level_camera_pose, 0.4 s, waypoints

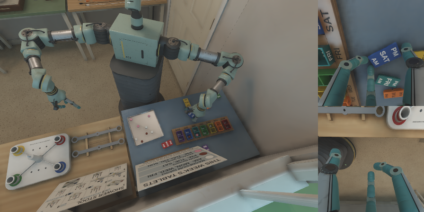R -532 860 444, 0 100 0, -98 0 21, 62, tips 0 -85 146, 13 8 147, -14 8 147. L 326 942 422, 0 100 1, -68 -1 73, 61, tips 0 85 146, 14 -8 147, -13 -8 147. Base. Camera 959, 7 88 47, 100 -7 0
R367715361500600500402500521062t500500500i500500500m500500500 L581736355500600501432499573061t500500500i500500500m500500500 B500500500

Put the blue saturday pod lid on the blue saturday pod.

R367715361500600500402500521061t500501500 L581736355500600501432499573055t500491500i499500499
